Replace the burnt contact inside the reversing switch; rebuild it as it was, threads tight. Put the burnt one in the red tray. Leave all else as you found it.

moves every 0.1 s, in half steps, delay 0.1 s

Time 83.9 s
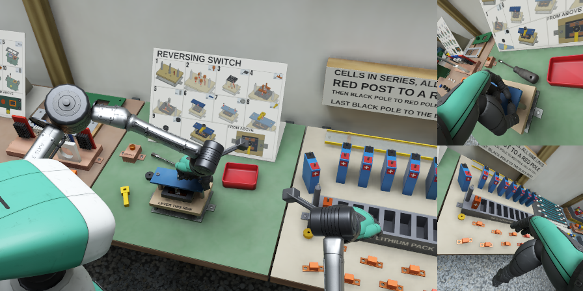C543 R553713396500600499568501573096t515488623i521606624m504606625r487607622l472604602e525703304 L473741469500600500542500409005t518468606i518441608m506455563r490457556l478458551e406664456

L500500502498606500500m500502507r500502506
L500500500498606500500m500502508r500502506
L500500500498606498500t499500501i499499500m500500506r500500502l501502503e399530536
L500500500498606498500m500499504r500500502l501502503
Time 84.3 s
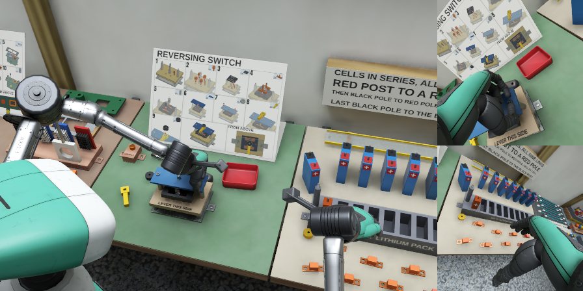C543 R553713396500600499568500573096t515488623i521606624m504606625r487607622l472604602e525704304 L473741469499600500468500405004t518467606i518439608m506457571r490460562l478460554e389662462

L500500502498606498500m500500502r500500502l501501503
L502500502498600498500m500500502
L502500502499592496500r500500502l500500502e448526508
L502498502499586496500r500500502
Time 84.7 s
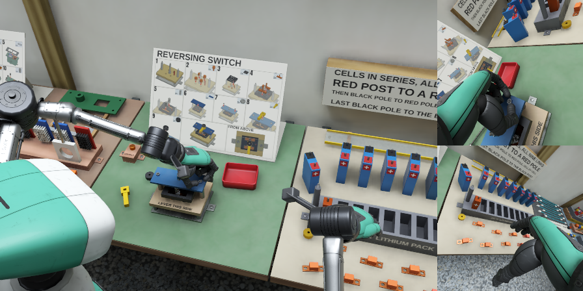C543 R553713396500600499568500573096t515488623i521606624m504606625r487607622l472604602e525704304 L473741469499600500413499451005t517468607i518438608m506457574r490460564l479461558e371669467

L504498503500582498500r500500502e478548513
Re500502500 L504500501500580498500l500500501e491576519
L502502500500584500500e507588517
L500500502500590500500e528578513
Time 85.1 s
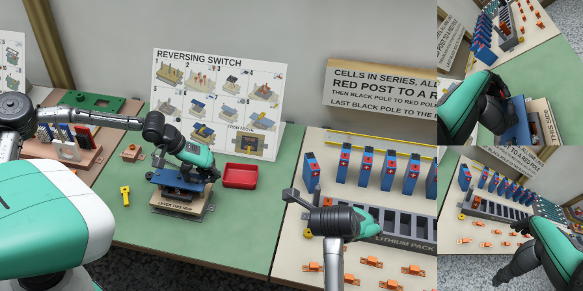C543 R553713396500600499568500573096t515488623i521606624m504606625r487607622l472604602e525704304 L474741469500600501400500509005t517468607i518438608m506457574r490460566l479461559e366679469

L500500500500598500500
L500500498500604500500
L501500496500606500500
L501500496500606500500e599512490
